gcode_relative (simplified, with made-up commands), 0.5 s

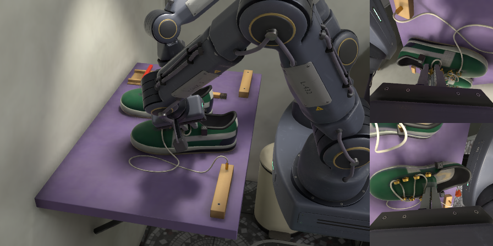R 394 32 105, -28 0 -96, -95 -13 28, 2. L 386 74 97, -12 -68 -73, 95 13 -28, 13. Base. Camera 210 913 645, 18 -82 -54, -98 -22 0

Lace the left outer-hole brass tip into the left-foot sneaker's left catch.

T1 G91 G1 X5.6 Y-21.5 Z8.2 A-1.2 B-0.1 C0.0 S0.3
T2 G91 G1 X-13.9 Y0.3 Z10.4 A3.4 B-4.5 C0.5 S12.7
